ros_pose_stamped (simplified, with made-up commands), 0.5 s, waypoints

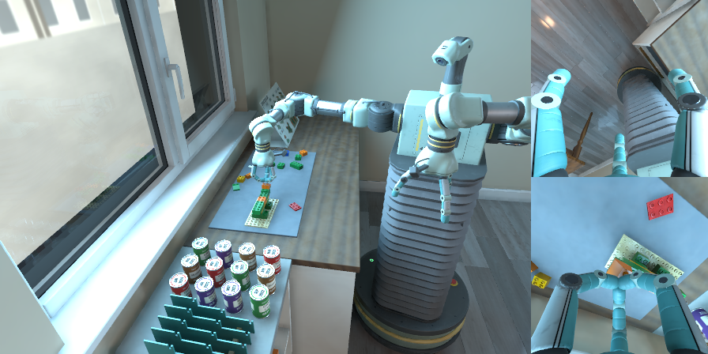R 295 -621 117, 0 0 -100, 98 21 0, 0, tips 0 -9 133, 6 2 133, -7 4 133. L 511 -17 319, 0 0 -100, 0 -100 0, 142, tips 0 82 147, 71 -41 147, -71 -41 147. Base. Camera 1325 -52 841, -75 -41 -51, -44 89 -7
right_pose: {position: {x: 0.2946, y: -0.6213, z: 0.1170}, orientation: {x: 0.629, y: 0.777, z: -0.001, w: 0.001}}
right_gripper: {position: 0.0000}
right_thumb: {thumb_x: 0.0000, thumb_y: -0.0092, thumb_z: 0.1328}
right_index: {index_x: 0.0057, index_y: 0.0024, index_z: 0.1327}
right_middle: {middle_x: -0.0074, middle_y: 0.0037, middle_z: 0.1329}
left_pose: {position: {x: 0.5111, y: -0.0167, z: 0.3192}, orientation: {x: -1.000, y: 0.000, z: 0.001, w: 0.002}}
left_gripper: {position: 0.1421}
left_thumb: {thumb_x: 0.0000, thumb_y: 0.0820, thumb_z: 0.1466}
left_index: {index_x: 0.0711, index_y: -0.0410, index_z: 0.1465}
left_middle: {middle_x: -0.0711, middle_y: -0.0411, middle_z: 0.1465}
base: {forward: 0.0000, left: 0.0000, turn_left: 0.000}

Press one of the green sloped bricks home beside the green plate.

right_pose: {position: {x: 0.2938, y: -0.6199, z: 0.1341}, orientation: {x: 0.629, y: 0.777, z: -0.001, w: 0.001}}
right_thumb: {thumb_x: 0.0000, thumb_y: -0.0068, thumb_z: 0.1315}
right_index: {index_x: 0.0014, index_y: 0.0018, index_z: 0.1306}
right_middle: {middle_x: -0.0033, middle_y: 0.0021, middle_z: 0.1307}
left_pose: {position: {x: 0.5107, y: -0.0152, z: 0.3196}, orientation: {x: -1.000, y: 0.000, z: 0.001, w: 0.001}}
base: {forward: 0.0001, left: 0.0001, turn_left: 0.000}
